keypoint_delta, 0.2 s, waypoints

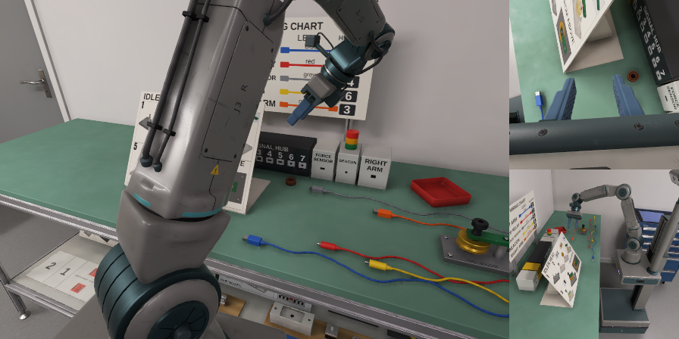R 98 216 686, -53 79 31, 54 2 84, 45. Base. Camera 468, -1 46 89, 100 2 0

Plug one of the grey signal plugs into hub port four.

R491524552469468471453483479 B500500500
